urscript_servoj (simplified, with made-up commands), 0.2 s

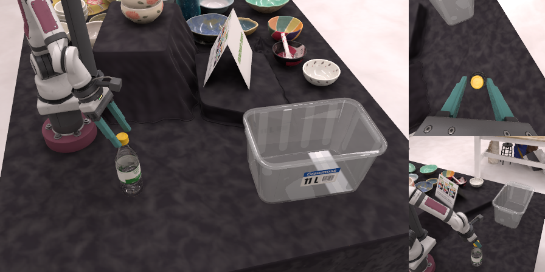R joints -20 -1 129 14 48 110, 280 177 220, 13 36 -92, 86 -50 -7, 46. Camera 1092 224 966, -70 15 -69, 22 98 -1
servoj([-0.3469, -0.0236, 2.2450, 0.2485, 0.8319, 1.9182])
rq_move(107)

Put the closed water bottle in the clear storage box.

servoj([-0.2589, -0.0403, 2.3354, 0.5192, 0.7747, 1.5360])
